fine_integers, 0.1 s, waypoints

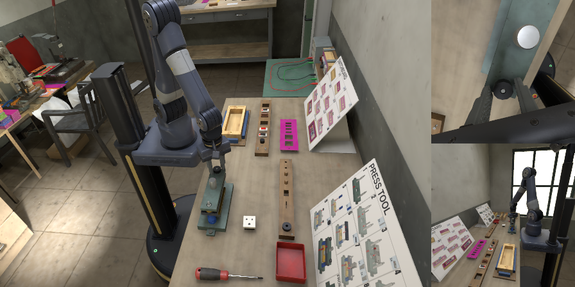R 267 -184 970, 0 0 -100, -81 -59 0, 37. Base. Camera 481 -894 1680, -22 75 -62, 98 18 -12
26667,-18389,96985,27968,-14260,-16,3715,0,0,0

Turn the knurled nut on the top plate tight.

26661,-18421,97024,27896,-14361,61,15,1,1,0
